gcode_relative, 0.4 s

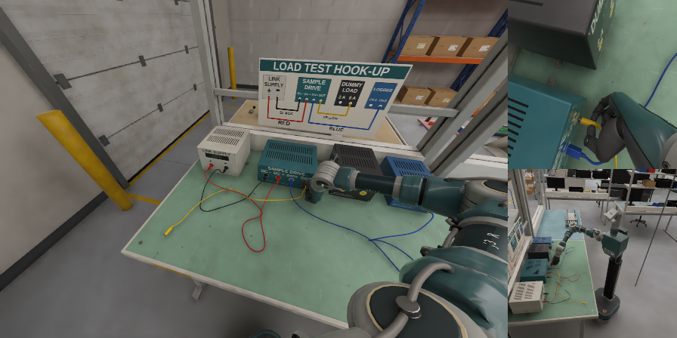R 489 -444 41, 77 19 -62, -45 -54 -72, 0, tips 18 36 106, 19 57 108, 7 45 62, -10 43 56, -22 42 51. Base. Head -25 42. Camera 127 -41 606, 67 -31 -67, -42 -91 0

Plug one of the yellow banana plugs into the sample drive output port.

G91 G1 X5.8 Y-6.2 Z2.7
M100 (thumb) 1.1 3.8 -3.0
M100 (index) 1.8 -3.7 -2.8
